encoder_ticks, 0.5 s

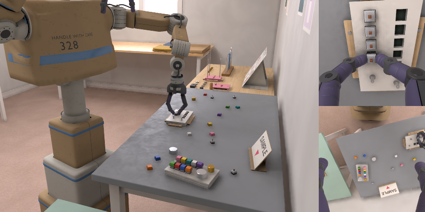R joints 149 -17 -132 52 70 104 -152, 283 28 1356, 0 0 -100, 0 100 0, 126, tips 0 -74 146, 0 74 147. L joints 83 49 -112 106 -65 -12 -19, 330 337 877, 0 0 -100, 96 29 0, 10, tips 0 13 146, 0 -14 147. Torso joints 593. Base. Camera 1039 -750 1378, -56 75 -34, 80 60 -1
3745,1855,548,2643,2840,3226,322,126,0,-74,146,0,74,147,2993,2609,777,3249,1309,1916,1836,10,0,13,146,0,-14,147,593,0,0,2048

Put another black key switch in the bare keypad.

3745,1855,549,2642,2840,3227,321,126,0,-74,146,0,74,147,2993,2611,779,3250,1308,1915,1836,13,0,15,146,0,-16,146,593,0,0,2048
